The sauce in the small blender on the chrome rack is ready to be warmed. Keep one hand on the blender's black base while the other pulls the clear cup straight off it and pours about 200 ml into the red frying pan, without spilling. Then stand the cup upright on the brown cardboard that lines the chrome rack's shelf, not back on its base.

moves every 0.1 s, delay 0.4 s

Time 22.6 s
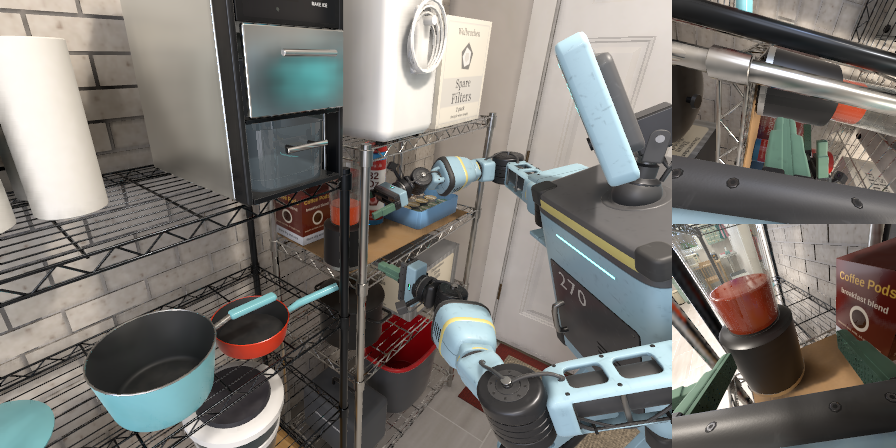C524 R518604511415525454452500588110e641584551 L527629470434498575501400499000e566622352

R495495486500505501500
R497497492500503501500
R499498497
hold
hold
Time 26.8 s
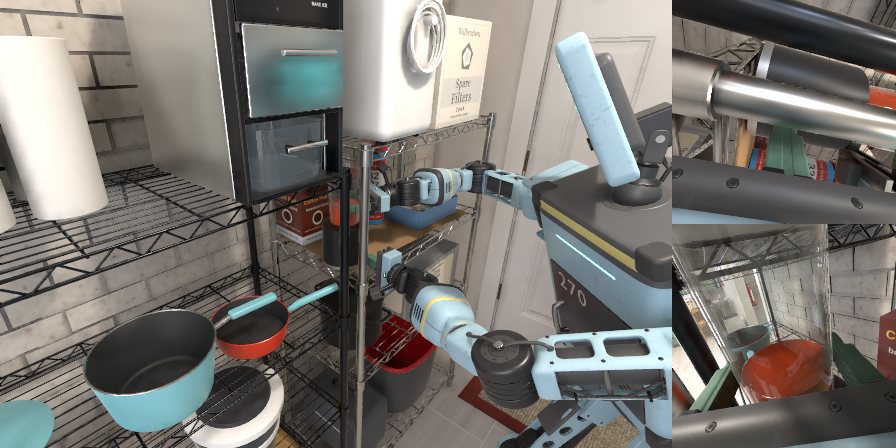C524 R499591489406502465465500594087e617591549 L515629484437499578501400499000e569619368

R500499499
R500496499
R500492500
R500488501
R502490501 L499500501
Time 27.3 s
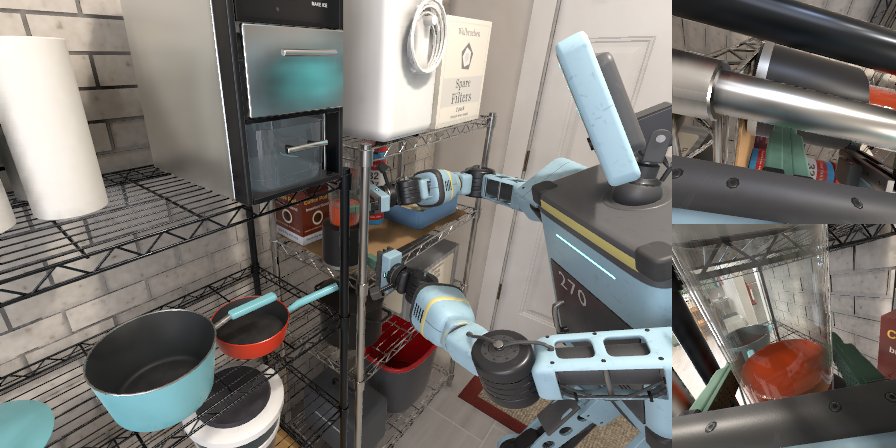C524 R499591490406502465465500594087e617595549 L515629484437499578501400499000e569619368

R505494500
R512496501
R521497502500499501500
R530497502
R535498500500498501500 L500500501
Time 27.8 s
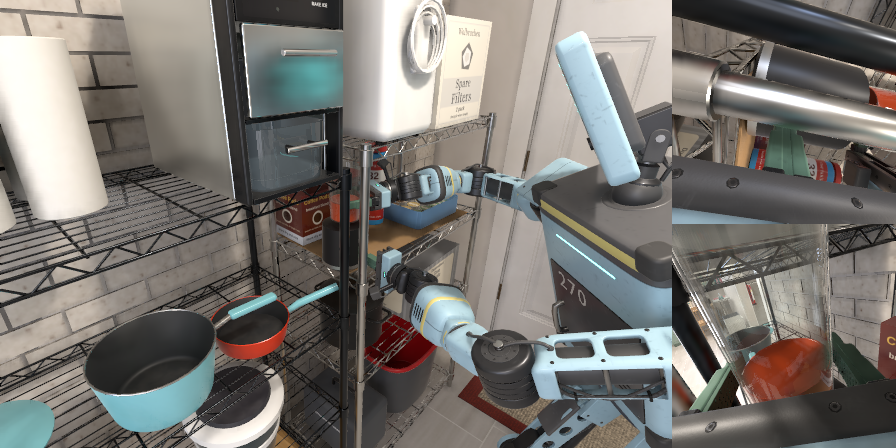C524 R500588489406503465465500594087e617594549 L514629484437498578501400499000e569619368

R538497495500494501500
R540497488499490501500
R536498477499487501500
R528498465499484501500
R520498455499482500500
